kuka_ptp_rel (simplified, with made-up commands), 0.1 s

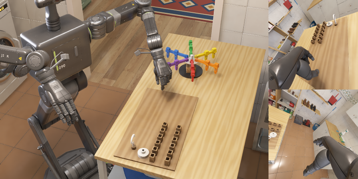R joints -14 135 31 114 106 -55 49, 431 -256 378, 0 0 -100, 100 0 0, 96, tips 15 -12 123, 21 106 124, 4 106 125, -13 107 122, -28 104 102. L joints 85 94 -97 129 70 -44 20, 354 341 127, 1 -1 -100, -93 36 -2, 22, tips 15 -21 124, 15 -72 125, 6 -43 73, -10 -40 66, -21 -39 59. Torso joints 375. Base. Camera 1416 -774 1352, -58 51 -63, 68 73 -3

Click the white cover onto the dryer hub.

L: PTP_REL {A1 -0.64, A2 -5.49, A3 0.48, A4 -1.37, A5 -2.69, A6 -1.17, A7 4.12}
L: GRIP(21.9)
